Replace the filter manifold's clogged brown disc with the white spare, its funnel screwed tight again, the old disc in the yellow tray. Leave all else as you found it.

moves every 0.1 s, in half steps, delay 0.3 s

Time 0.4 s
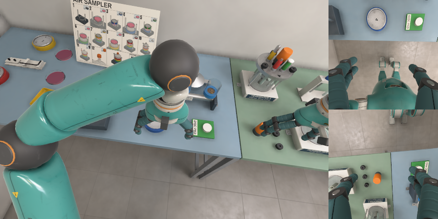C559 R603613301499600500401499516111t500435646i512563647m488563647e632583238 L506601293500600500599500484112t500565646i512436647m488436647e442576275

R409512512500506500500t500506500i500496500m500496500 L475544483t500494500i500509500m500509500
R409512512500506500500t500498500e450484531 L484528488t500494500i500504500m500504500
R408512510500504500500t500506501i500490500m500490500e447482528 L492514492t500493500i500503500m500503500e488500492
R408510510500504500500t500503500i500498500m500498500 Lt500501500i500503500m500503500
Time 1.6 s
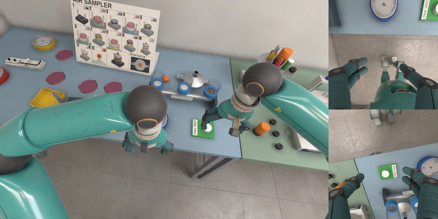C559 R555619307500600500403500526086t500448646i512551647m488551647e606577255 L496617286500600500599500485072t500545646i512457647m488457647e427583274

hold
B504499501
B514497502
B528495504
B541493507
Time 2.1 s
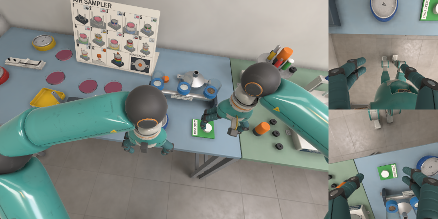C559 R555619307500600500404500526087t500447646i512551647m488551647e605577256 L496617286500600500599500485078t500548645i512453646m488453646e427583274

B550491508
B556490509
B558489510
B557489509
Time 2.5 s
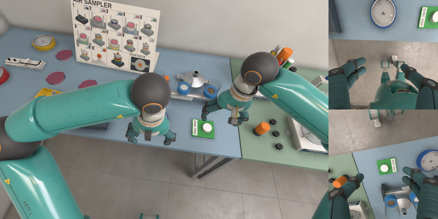C559 R556619315500600500403500525087t500447646i512551647m488551647e608577267 L498616294500600500599500485078t500548645i512453646m488453646e429583283

B552490508
B544492507
B533494506
B521497504
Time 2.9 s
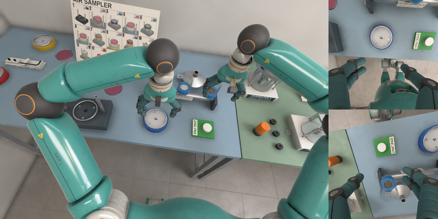C559 R561619341500600500403500523087t500447646i512551647m488551647e614577294 L503617318500600500599500488078t500548645i512453646m488453646e434583305

hold
hold
hold
hold
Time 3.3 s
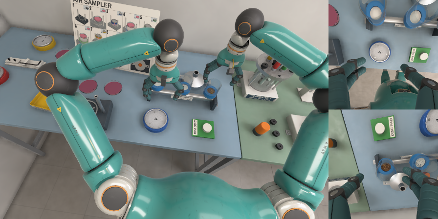C559 R563619360500600499402500521087t500447646i512551647m488551647e617577311 L506617336500600500600500490078t500548645i512453646m488453646e437583318

hold
hold
hold
R497514503t500506500i500496500m500496500
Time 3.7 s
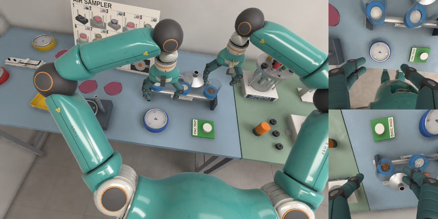C559 R563619359500600500402500521087t500447646i512551647m488551647e616577311 L506616335500600500600500490078t500548645i512453646m488453646e437583318

R495530509
R494546511i500496500m500496500
R493554510i500495500m500495500
R496550506t500501500
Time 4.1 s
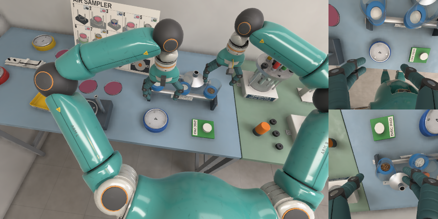C559 R563620360500600500402500521085t500448646i512550647m488550647e617578311 L506616335500600500600500490078t500548645i512453646m488453646e437583318

R499540503t500501500i500495500m500495500
R500530500t500502500i500495500m500495500
R500520500t500503500i500495500m500495500
R500510500t500504500i500495500m500495500
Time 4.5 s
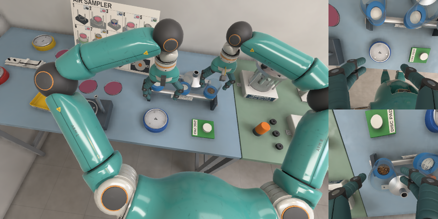C559 R562631362500600500402500521075t500453646i512545647m488545647e617582314 L506617335500600500600500490078t500548645i512453646m488453646e437583318

R500506500t500504500i500495500m500495500
Rt500505500i500495500m500495500
Rt500505500i500495500m500495500
Rt500505500i500495500m500495500
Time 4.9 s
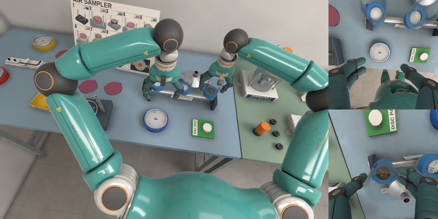C559 R562636362500600500402500521067t500456646i512540647m488540647e618584315 L506617335500600500600500490078t500548645i512453646m488453646e437583318

Rt500505500i500495500m500495500
Rt500505500i500500499m500495500
Rt500504499i500497499m500497499
Rt500513498i500489498m500490498
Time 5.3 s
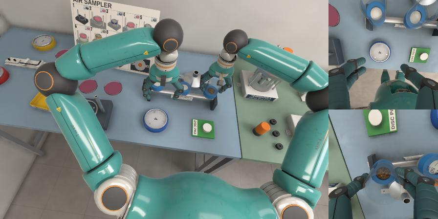C559 R562636362500600500402500521056t500461646i512535647m488534647e619584315 L506617335500600500600500490078t500548645i512453646m488453646e437583318

Rt500522494i500482496m500483495
Rt500524493i500480495m500481495
R500500500500498500500t500525493i500479495m500480495
R500498500500492500500
R500498500500470500500
R500498500500444500500
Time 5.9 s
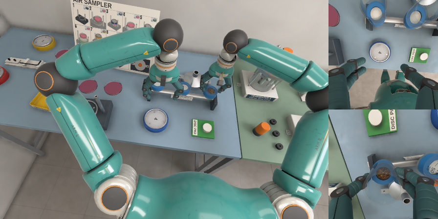C559 R562636362500600500402500521051t500465645i512533646m488532646e619584315 L506617335500600500600500490078t500548645i512453646m488453646e437583318

R500498500500420500500
R500498500500404500500
R500498500500396500500e503514507
R502498499500396500500
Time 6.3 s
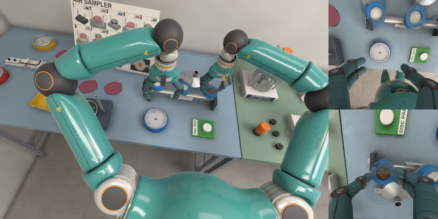C559 R562636362500600500401500490050t500465645i512533646m488532646e619585315 L506617335500600500600500490078t500548645i512453646m488453646e437583318

R503498501499396498500
R503498501499396498500
R503498501500396500500e502512505
R503498503500396500500
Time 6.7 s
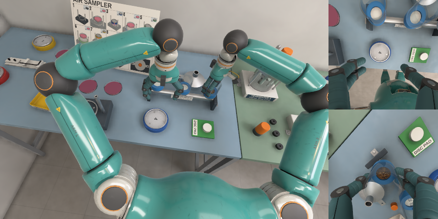C559 R561636362500600500436500423050t500465645i512533646m488532646e620589317 L506617335500600500600500490078t500548645i512453646m488453646e437583318

R503498503499396498500
R503498503499396498500
R504498505500396500500e502510504
R504498505500396500500
